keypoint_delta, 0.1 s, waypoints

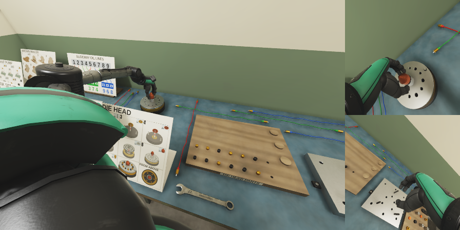R 625 249 138, 1 100 1, 24 -1 97, 31, tips 15 23 124, 24 70 125, 6 70 125, -10 40 66, -21 39 60. L -146 453 710, -1 100 0, -40 0 -92, 38, tips 14 -20 124, 24 -73 125, 6 -73 125, -10 -41 63, -21 -39 57. Base. Head 43 40. Camera 557, -1 66 75, 100 2 0

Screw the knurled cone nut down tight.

R502501500497500496499499505t500500499r500500499l500500500 L501500501518500499482500499t500499500i500500500m500500500r500500501l500500501 B500500500 E496500
